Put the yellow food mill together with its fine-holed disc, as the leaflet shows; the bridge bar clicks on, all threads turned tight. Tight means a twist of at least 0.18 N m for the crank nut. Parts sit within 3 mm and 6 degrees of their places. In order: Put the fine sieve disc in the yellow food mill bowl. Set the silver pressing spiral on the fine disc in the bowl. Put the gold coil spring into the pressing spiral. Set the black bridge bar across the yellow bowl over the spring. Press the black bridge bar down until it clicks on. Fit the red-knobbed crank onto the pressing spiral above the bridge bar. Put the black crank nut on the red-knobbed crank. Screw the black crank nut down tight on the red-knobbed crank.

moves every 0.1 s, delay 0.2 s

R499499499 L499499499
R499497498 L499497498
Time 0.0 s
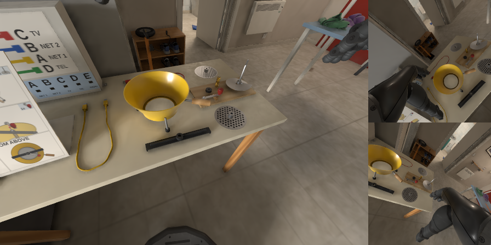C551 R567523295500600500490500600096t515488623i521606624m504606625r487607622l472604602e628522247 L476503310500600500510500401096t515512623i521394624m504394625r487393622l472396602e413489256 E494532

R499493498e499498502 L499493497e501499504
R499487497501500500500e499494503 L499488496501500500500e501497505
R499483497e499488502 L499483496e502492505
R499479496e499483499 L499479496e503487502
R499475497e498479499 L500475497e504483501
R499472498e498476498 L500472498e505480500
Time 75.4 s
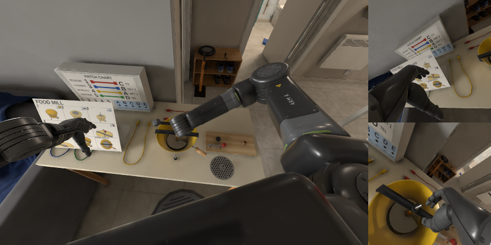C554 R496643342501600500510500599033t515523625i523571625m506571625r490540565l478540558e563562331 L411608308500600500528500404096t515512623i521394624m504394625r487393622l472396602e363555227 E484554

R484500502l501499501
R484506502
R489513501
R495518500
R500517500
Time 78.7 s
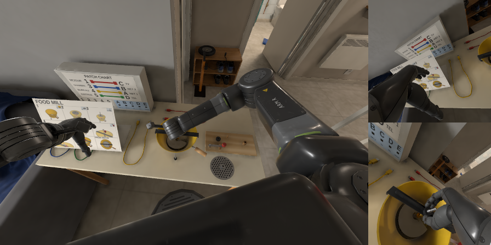C554 R489650343501600500510500599018t515530625i523563625m507563625r490542556l478542551e556566331 L411608308500600500528500404096t515512623i521394624m504394625r487393622l472396602e363554227 E484554

R501499500500498500500t500499500i500501500m500501500r501500500
R501498500500497500500
R501496500500497500500t500498500i500502500m500503500e501494501
R501488500t500498500i500503500m500503500e502489502
R502478499500499501500t500497500i500504500m500504500e506483503
R507466498500498501500t501493500i500509500m500509501r499500503l500498503
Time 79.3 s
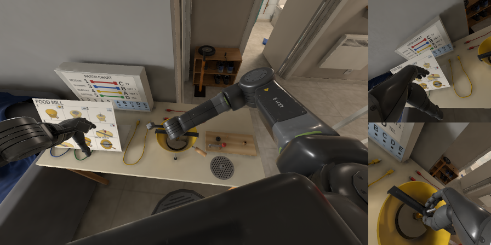C554 R489649343501600500507500600021t514528625i523564626m507564625r491542556l478542551e556566331 L411608308500600500528500404096t515512623i521394624m504394625r487393622l472396602e363555227 E484554

R515461498500495500500t501489500i500512500m500513501r499499503l500499503
R533469496500491500500m500510501r499499507l501498506
R551483495500487500500e560478489
R563498493500484500500l500499502
R564507492500483500500r500500502l500500502
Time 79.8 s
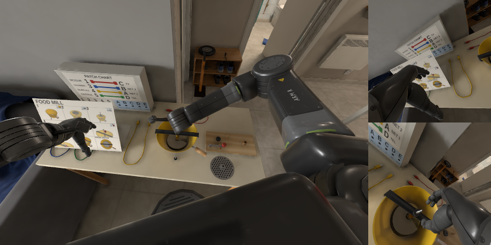C554 R494636343500600500501500600044t515518625i524576626m507577626r490541560l478540554e565556332 L411608308500600500528500404096t515512623i521394624m504394625r487393622l472396602e363555227 E484554

R562515491499483500500r500500502
R560519491499483500500r500500502e572511454
R559523492500483500500l500500502e568514447
R559527493500484500500r500500501e560514444
R557528494500484501500e547507447
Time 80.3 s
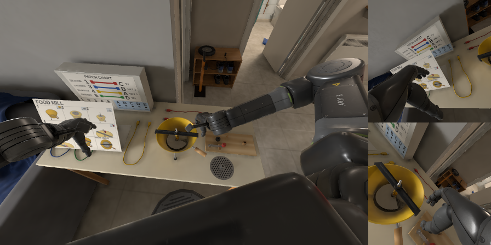C554 R521639340500600500474500597048t515515625i523578626m507578626r490541565l479539558e598553318 L411608308500600500528500404096t515512623i521394624m504394625r487393622l472396602e362555227 E484554

R555531494500484501500e536504453
R551532494501484500500e527502461
R545533495501486500500
R531530496500489500500
R518525498
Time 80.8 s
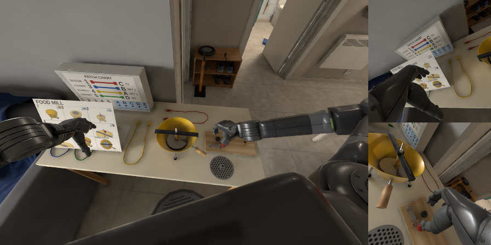C554 R545652337500600500452500588048t515515625i523578626m507578626r490541566l478539560e620557296 L411608308500600500528500404096t515512623i521394624m504394625r487393622l472396602e362555227 E484554

R506515499500497500500
R501506500500499500500
R499500500
hold
hold
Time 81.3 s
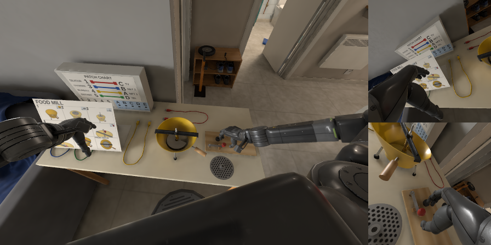C554 R557663336500600500440500580048t515515625i523578626m507578626r490541566l478539560e621560292 L411608308500600500528500404096t515512623i521394624m504394625r487393622l472396602e362555227 E484554

hold
hold
R499499501
hold
R499499501
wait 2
R498508499t500506500i500495500m500494500
R497516497500501500500
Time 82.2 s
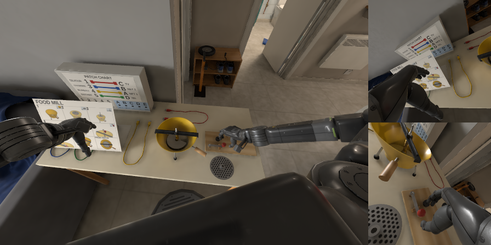C554 R556663336500600500440500580048t515515625i523578626m507578626r490541566l478539560e621560293 L411608308500600500528500404096t515512623i521394624m504394625r487393622l472396602e362555227 E484554

R497521497i500495500m500494500
R498518499t500505500i500494500m500494500
R499511500t500505500i500494500m500494500
Ri500494500m500494500
Rt500505500i500494500m500494500
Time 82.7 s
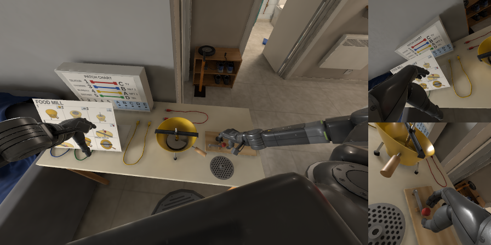C554 R556669335500600500441500581037t515521625i523573626m507572626r490541566l478539560e619564295 L411608308500600500528500404096t515512623i521394624m504394625r487393622l472396602e362555227 E484554

Rt500505500i500494500m500494500
Rt500506500i500494500m500494500
Rt500506500i500494500m500494500
Rt500501499i500494499m500499499
Rt500505498i500498499m499497498
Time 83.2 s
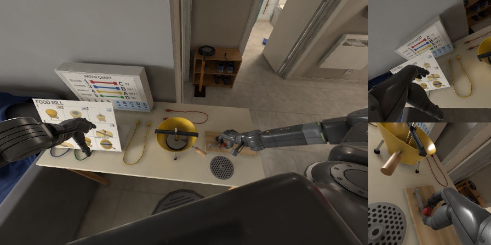C554 R555671335500600500441500581019t515528625i524563626m507562626r490541566l478539560e618565295 L411608308500600500528500404096t515512623i521394624m504394625r487393622l472396602e362555227 E484554

Rt500510497i499497498m499495497r500500498l501500498
R500493500t500508498i499499499m500496499r500500497
R500483500i499498499l501500497
R498470501i500497499r500500497
R494461501500501501500t500506499r500500497l500500498
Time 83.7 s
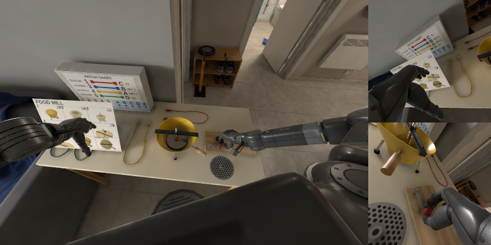C554 R555671335500600500441500581017t515529624i524561625m506561626r490541564l479539558e619565295 L411608308500600500528500404096t515512623i521394624m504394625r487393622l472396602e362555227 E484554

R486453501500503501500
R478447501500504501500r500501498l500501498e506481494
R470445501500504501500e501485500
R464446501500504502500t501508498r500501498e499488505
R459449501500504502500i499496499m499495498l500501499e492491515
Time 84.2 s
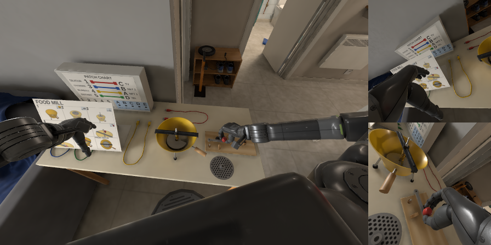C554 R552655336499600501443499582017t515529625i524561625m507561626r490540561l479539556e622556291 L411608308500600500528500404096t515512623i521394624m504394625r487393622l472396602e362555227 E484554

R455452503500504502500t501509498r500501498l500501498
R452457504500504501500
R448462504500505501500
R445470503500505501500
R444481503500504502500
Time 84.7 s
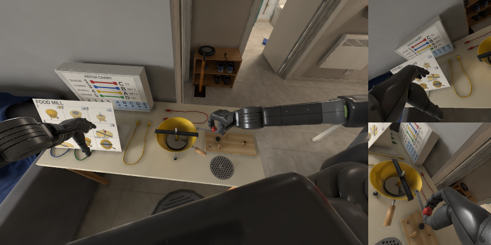C554 R532629337496600501450497586016t516529624i524561625m506561626r490542558l478541553e618552299 L411608308500600500528500404096t515512623i521394624m504394625r487393622l472396602e362555227 E484554

R451495503501503501500e455502541
R464508502501503501500t500506498i499497499m500496498e462507530
R479515501l501499501
R492516500r500500501
R499513500t500506499
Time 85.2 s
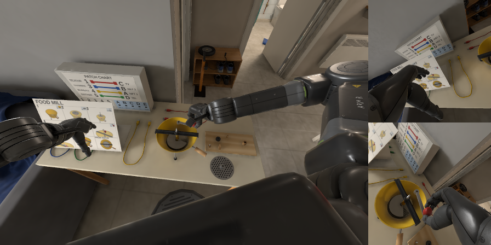C554 R509622338495600502455496589016t516529624i524561625m506561626r490542558l478541553e599552318 L411608308500600500528500404096t515512623i521394624m504394625r487393622l472396602e363555227 E484554

R501513499
R501510499
hold
hold
hold
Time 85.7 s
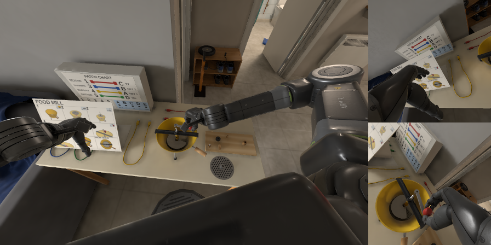C554 R506629338495600502456496590017t515529625i524561625m506561626r490542559l479540554e595556320 L411607308500600500528500404096t515512623i521394624m504394625r487393622l472396602e362555227 E484554

hold
hold
R501499499
hold
R501499499
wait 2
R501500498
R501501496
R500503496
R500505497
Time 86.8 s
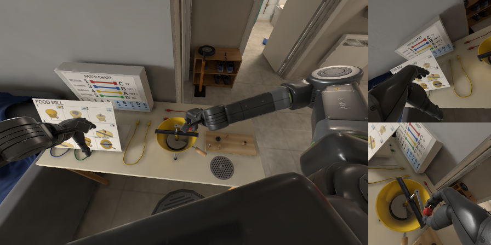C554 R507630338495600502456496590017t515529625i524561625m506561626r490542559l479540554e595557320 L411608308500600500528500404096t515512623i521394624m504394625r487393622l472396602e363555227 E484554

R500505499
R501505499
R501504500
R501504500
R500504500
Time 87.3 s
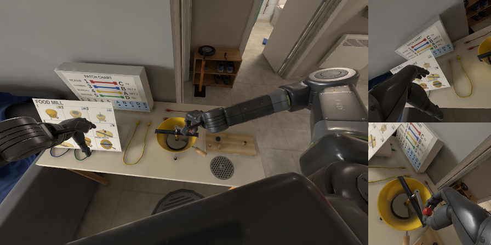C554 R507632337495600502456496590017t515529625i524561625m506561626r490542559l479540554e595558320 L411608308500600500528500404096t515512623i521394624m504394625r487393622l472396602e363555227 E484554

R500504499t499507498m501497499
hold
hold
hold
R501504500
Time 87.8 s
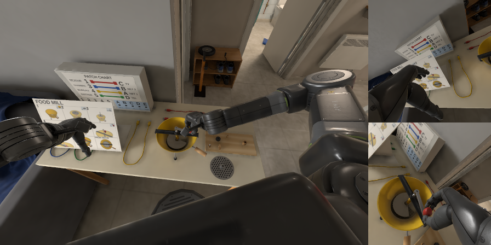C554 R507634337495600502456496590017t515529624i524561625m507561626r490542559l479540554e595560320 L411608308500600500528500404096t515512623i521394624m504394625r487393622l472396602e363555227 E484554

R501508499e497502501
R501511499501500501500
R501510499502500502500
R502510499503500504500
R502507499504500504500
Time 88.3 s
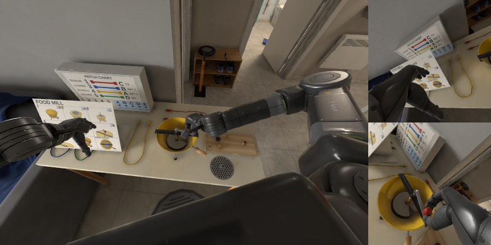C554 R507637337494600503456495590017t515529624i524561625m507561626r490542559l479540554e594561320 L411608308500600500528500404096t515512623i521394624m504394625r487393622l472396602e363555227 E484554

R502503499503500503500
hold
hold
hold
Re503505497
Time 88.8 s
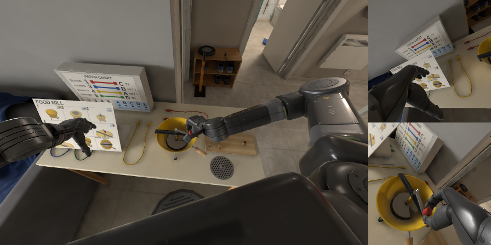C554 R507640337490599507457490589017t515529624i524561625m507561626r490542559l479540554e596564318 L411608308500600500528500404096t515512623i521394624m504394625r487393622l472396602e362555227 E484554

Re507515491
R501500499e510524486
Re510528483
Re508527483
Re508527482
Rt500507499e506526482
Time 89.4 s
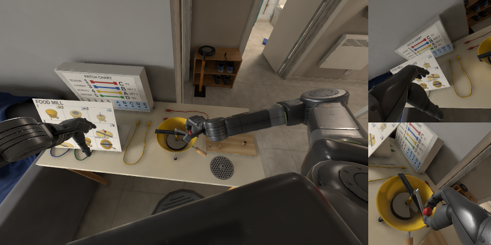C554 R507640337490599506457490589017t515529624i524561625m507561626r490542559l479540554e599571314 L411608308500600500528500404096t515512623i521394624m504394625r487393622l472396602e363555227 E484554

Re505527481
Re503527480
Re502528479
Re500527479
Re499528478
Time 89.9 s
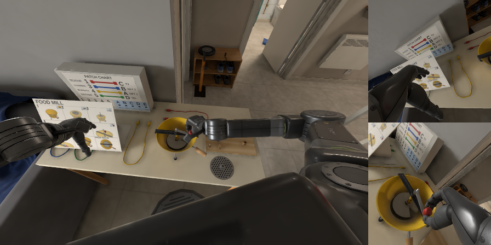C554 R507640337490599506456490589017t515529625i524561625m507561626r490542559l479540554e602584306 L411608308500600500528500404096t515512623i521394624m504394625r487393622l472396602e363555227 E484554

Re497528477
Re495530475
Re492529474
Re490530473
Re487530472
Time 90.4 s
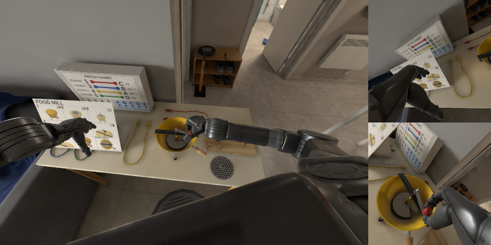C554 R507640337490599506456490589017t515529625i524561625m507561626r490542559l479540554e601597295 L411608308500600500528500404096t515512623i521394624m504394625r487393622l472396602e363555227 E484554

Rt500506499i500498500e485529472
R500499500500499500500t500502500i500499500m500499500
R500499500500498500500t500499500i500501500m500501500
R501499500500497500500t500499500
R501497500500497500500t500498500i500502500m500502500
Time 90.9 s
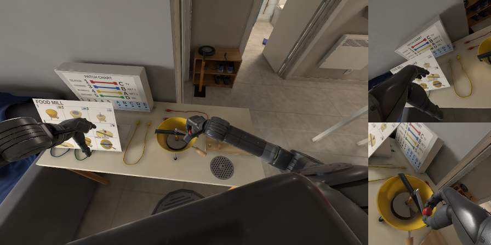C554 R507640337490599506456490589017t515529625i524561625m507561626r490542559l479540554e595610283 L411608308500600500528500404096t515512623i521394624m504394625r487393622l472396602e363555227 E484554

R500488500t500498500i500503500m500503500
R501479501500498500500t500495500i500506500m500507500r500500501l500500501
R508477502500493500500t500491499i500511500m500512499r500500502l500499502
R516482505500488499500t500487499i500515500m500515499l500498503
R523493507500483498500t500489499i500514500m500513499r500500502l501498503
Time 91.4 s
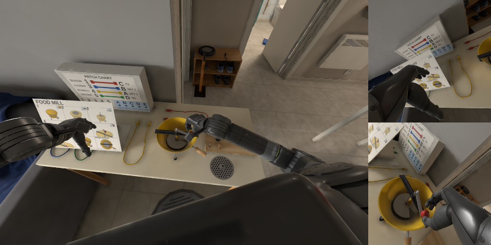C554 R507636337489599506453490588025t515525625i524565625m507565626r490542559l479540554e596608285 L411608308500600500528500404096t515512623i521394624m504394625r487393622l472396602e363555227 E484554

R527504508500480498500r500500502
R529512508500479498500m499503500l500500502
R529514508500479499500r500500502
R527517507500479499500
R526518507500480499500r500500502l500500501
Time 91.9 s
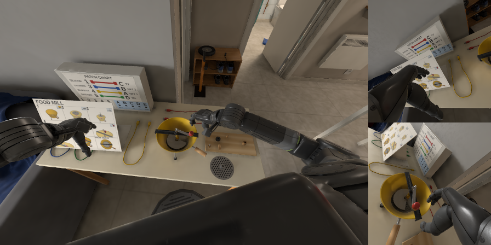C554 R517634340491600504431491572054t515512624i524581625m507582625r490542562l479538557e609594287 L411608308500600500528500404096t515512623i521394624m504394625r487393622l472396602e362555227 E484554

R525520507500480498500
R524520507500479498500r500499501l500501501
R523521507501479498500
R523521507501479498500r500499501
R523522506501479498500
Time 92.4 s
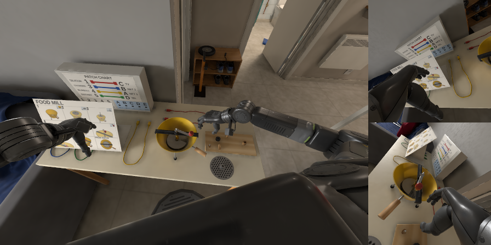C554 R529643343493600501411494545055t515512624i524582625m506582625r490542565l478539559e616583288 L411608308500600500528500404096t515512623i521394624m504394625r487393622l472396602e362555227 E484554

R522522506500479498500
R521523506500479498500
R521523506500478498500
R520524505501478498500
R520524505501479498500
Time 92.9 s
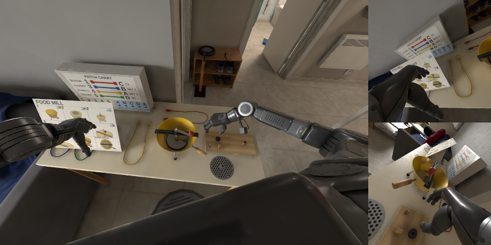C554 R540654346496600500401496513055t515512624i524582625m506582625r490541566l478539559e614585290 L411608308500600500528500404096t515512623i521394624m504394625r487393622l472396602e362555227 E484554

R518524505501480498500
R516522505500482498500
R511521503500487499500
R506518502500492499500
R502512500
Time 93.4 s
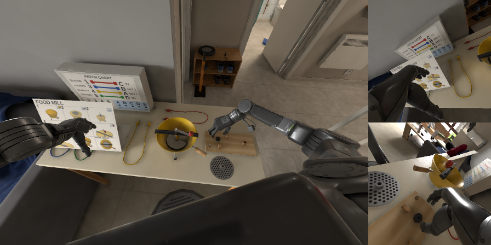C554 R549666349499600500402499480055t515512624i524582625m506582625r490541566l478539559e606591294 L411608308500600500528500404096t515512623i521394624m504394625r487393622l472396602e362555227 E484554

hold
hold
R500499499
hold
R500503499t500506500i500495500m500495500
R500511499500499500500
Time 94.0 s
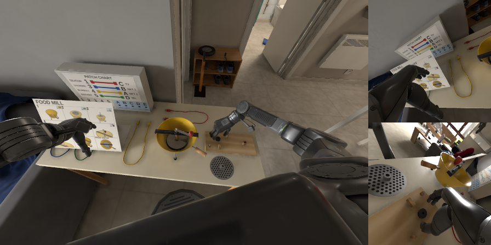C554 R551671349500600500404500473055t515512624i524582625m506582625r490541566l478539559e603594296 L411608308500600500528500404096t515512623i521394624m504394625r487393622l472396602e362555227 E484554

R500517499i500495500m500495500
R500519499t500504500i500495500m500495500
R500514500t500504500i500495500m500495500
Ri500495500m500495500
Rt500503500i500495500m500495500
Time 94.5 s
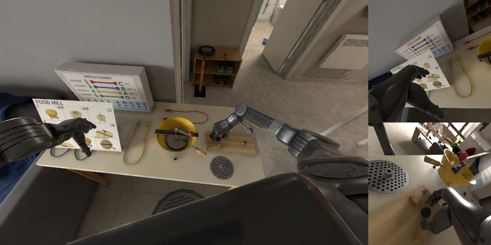C554 R550677349500600500404500472042t515518624i524575625m506575625r490541566l478539559e601596296 L411608308500600500528500404096t515512623i521394624m504394625r487393622l472396602e362555227 E484554

R500499499t500503500i500495500m500495500
Rt500504500i500495500m500495500
Ri500495500m500495500
Rt500504500i500495500m500495500
Rt500504500i500495500m500495500
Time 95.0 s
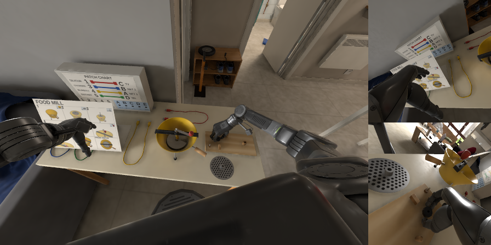C554 R551678349500600500404500472029t515523624i524567625m506567625r490541566l478539559e600597296 L411608308500600500528500404096t515512623i521394624m504394625r487393622l472396602e362555227 E484554

Ri500495500m500495500
Rt500501500i500499500m500499500
Rt500506499i499498499m500498499l501500499
Rt500511498i499496499m500497498r500500497l501500497
Rt501513497i499495498m500495498
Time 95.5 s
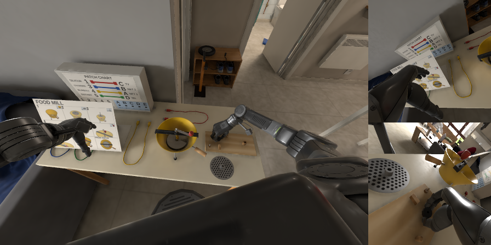C554 R551678349500600500404500472024t515524625i524563626m506563626r490541566l478539559e600597296 L411608308500600500528500404096t515512623i521394624m504394625r487393622l472396602e362555227 E484554

Rt501511497m500495498
Rt501512497i499493498m500493498r500500497l500500498
Rl500500498
Rr500500497l501501498
Rr499500497l501501498
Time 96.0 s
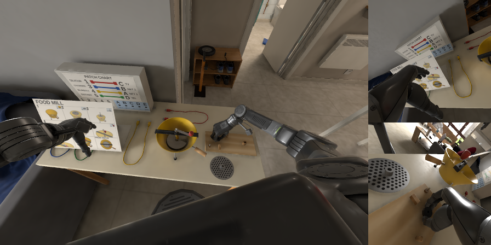C554 R551678349500600500404500472022t516526624i524563625m506563625r491541562l479540556e600597296 L411608308500600500528500404096t515512623i521394624m504394625r487393622l472396602e362555227 E484554

R500498500
R499490500501497500500r500501497l500500498
R497481500501494500500
R492472499500489500500m500493497r500501498l500500498
R487468498500484500500
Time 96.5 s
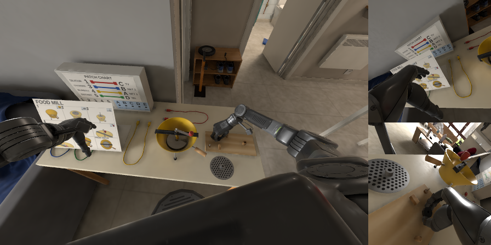C554 R550676349500600500405500470021t516526624i524562625m506563626r490541558l479540553e600597296 L411608308500600500528500404096t515512623i521394624m504394625r487393622l472396602e362555227 E484554

R482467498500480500500
R480467498500479500500r499501499l500501499
R478467498499479500500
R477468497499479500500
R475469497499479500500
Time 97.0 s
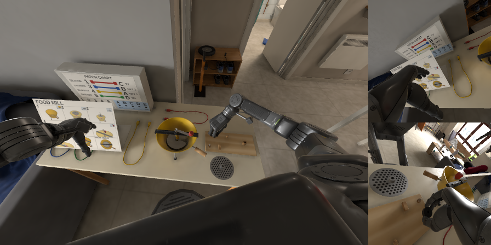C554 R543662348500600501416500445021t516526624i524562625m506563625r490542556l478541551e599593301 L411608308500600500528500404096t515512623i521394624m504394625r487393622l472396602e362555227 E484554

R475470497500479500500e483492520
R475471497500479500500
R474471497500479500500
R473472497500479500500
R472472497500480499500
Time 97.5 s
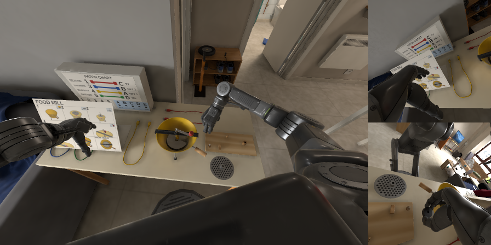C554 R532648347500600500440500420021t516526624i524562625m506563625r490542556l478541551e592590309 L411608308500600500528500404096t515512623i521394624m504394625r487393622l472396602e363555227 E484554

R471473497500479500500
R471474496499479500500e471487521
R470475496500479500500e471480523
R470476496500480500500e471475523
R469478496500480500500e469473522
